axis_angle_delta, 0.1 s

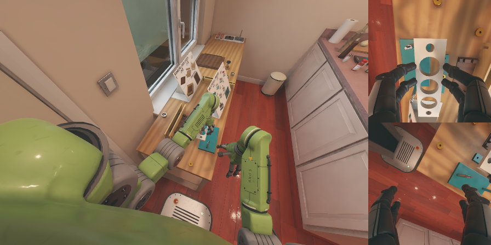R 378 -95 991, 2 12 -99, 85 53 9, 126, tips 18 -74 147, 18 74 147, -18 74 147, -18 -74 147. L 547 70 936, 0 0 -100, -6 100 0, 51, tips 18 33 146, 18 -34 146, -18 -34 146, -18 33 146. Base. Camera 101 27 1611, 55 22 -81, 37 -93 0

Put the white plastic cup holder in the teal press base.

right position: 0.0 0.0 0.0; rotation: -0.21 -0.98 0.05 0.1
left position: 0.0 -0.3 0.0; rotation: 0.21 0.97 0.10 0.1; gripper: 3.7; thumb: 0.0 -2.6 -0.8; index: 0.0 3.7 -1.3; middle: 0.0 3.7 -1.3; ring: 0.0 -3.7 -1.3
base: 0.0 0.0 0.0
